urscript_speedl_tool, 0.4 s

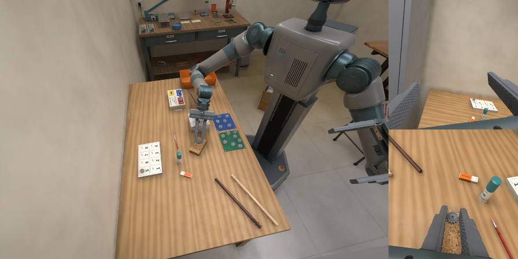R 9 763 574, -12 74 -66, -98 0 18, 23. L 402 412 255, -99 7 -13, -14 -34 93, 128. Base. Camera 864, -2 76 65, 100 2 0

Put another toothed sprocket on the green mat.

speedl(in_tool([-0.062, -0.233, 0.004, 0.27, -0.02, -0.30]), a=5) # right
rq_move(218) # right
speedl(in_tool([0.000, 0.000, 0.000, 0.00, 0.00, 0.00]), a=5) # left
rq_move(0) # left
set_base([0.000, 0.000, 0.000])
